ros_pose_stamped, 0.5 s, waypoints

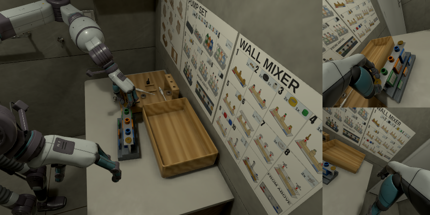R 613 -352 1211, 1 0 -100, 100 0 1, 119, tips 21 -14 152, 30 130 154, 6 130 154. L 689 128 1028, -1 0 -100, -86 50 1, 17, tips 24 -41 153, 34 -80 154, 8 -76 153. Camera 765 -637 1711, 10 72 -69, 99 -11 2
right_pose: {position: {x: 0.6129, y: -0.3523, z: 1.2106}, orientation: {x: 0.707, y: 0.707, z: 0.002, w: 0.002}}
right_gripper: {position: 0.1190}
right_thumb: {thumb_x: 0.0213, thumb_y: -0.0137, thumb_z: 0.1519}
right_index: {index_x: 0.0299, index_y: 0.1297, index_z: 0.1536}
right_middle: {middle_x: 0.0058, middle_y: 0.1303, middle_z: 0.1545}
left_pose: {position: {x: 0.6891, y: 0.1276, z: 1.0275}, orientation: {x: 0.498, y: -0.867, z: -0.003, w: 0.004}}
left_gripper: {position: 0.0168}
left_thumb: {thumb_x: 0.0238, thumb_y: -0.0407, thumb_z: 0.1525}
left_index: {index_x: 0.0337, index_y: -0.0800, index_z: 0.1545}
left_middle: {middle_x: 0.0081, middle_y: -0.0756, middle_z: 0.1531}

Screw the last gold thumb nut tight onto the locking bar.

right_pose: {position: {x: 0.6125, y: -0.3544, z: 1.2101}, orientation: {x: 0.707, y: 0.708, z: 0.003, w: 0.001}}
right_thumb: {thumb_x: 0.0212, thumb_y: -0.0135, thumb_z: 0.1519}
right_index: {index_x: 0.0300, index_y: 0.1295, index_z: 0.1536}
right_middle: {middle_x: 0.0057, middle_y: 0.1302, middle_z: 0.1545}
left_pose: {position: {x: 0.6883, y: 0.1242, z: 1.0266}, orientation: {x: 0.814, y: -0.581, z: -0.005, w: 0.006}}
left_gripper: {position: 0.0223}
left_thumb: {thumb_x: 0.0233, thumb_y: -0.0373, thumb_z: 0.1527}
left_index: {index_x: 0.0333, index_y: -0.0831, index_z: 0.1545}
left_middle: {middle_x: 0.0083, middle_y: -0.0798, middle_z: 0.1538}
